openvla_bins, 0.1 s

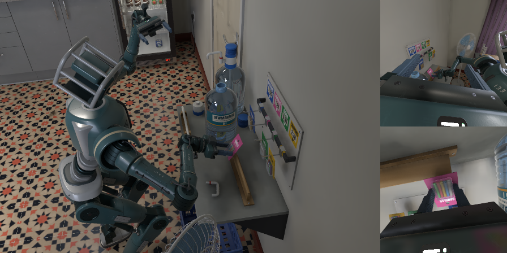R 174 105 1664, 93 16 33, -17 -61 77, 45. L -143 -409 1641, 48 60 -64, -85 49 -18, 110. Base. Camera 1264, -5 -76 -65

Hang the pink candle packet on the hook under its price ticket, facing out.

133 123 119 131 138 117 101 128 128 128 128 128 128 255 128 128 128
